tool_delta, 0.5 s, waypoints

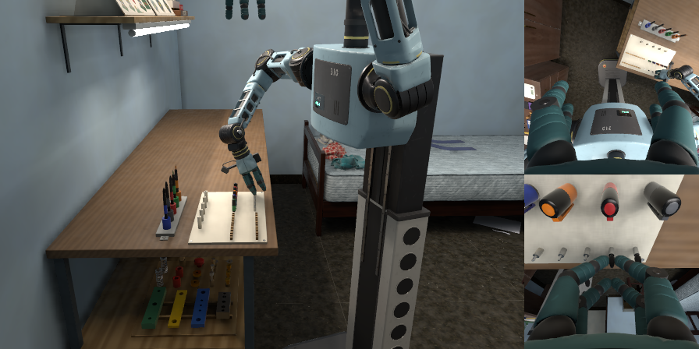R -12 576 1409, 41 91 1, -2 0 100, 6, tips 19 -11 131, 19 12 131, -19 6 132, -19 -8 131. L -39 -6 1007, 0 100 0, -32 0 95, 112, tips 19 66 131, 19 -66 131, -19 -66 131, -19 66 131. Base. Camera 614, 0 35 94, 100 0 0

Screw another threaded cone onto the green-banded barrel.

R488500457492500482494t500505498i500492497m500494496r500506497 L500500500
